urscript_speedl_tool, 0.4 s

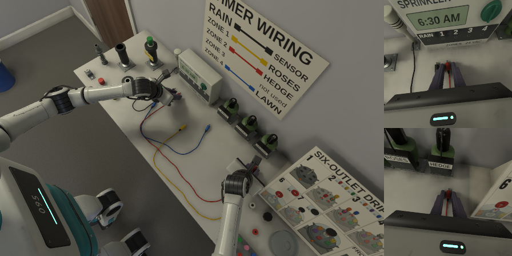R 260 858 217, 46 79 40, 66 0 -76, 23. L -56 857 559, 43 80 41, 70 0 -72, 23. Base. Camera 875, 2 91 42, 100 -2 0

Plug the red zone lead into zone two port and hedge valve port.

speedl(in_tool([0.002, 0.000, -0.003, 0.00, 0.00, 0.00]), a=5) # right
rq_move(209) # right
speedl(in_tool([0.000, 0.000, 0.000, 0.00, 0.00, 0.00]), a=5) # left
rq_move(209) # left
set_base([0.000, 0.000, 0.000])
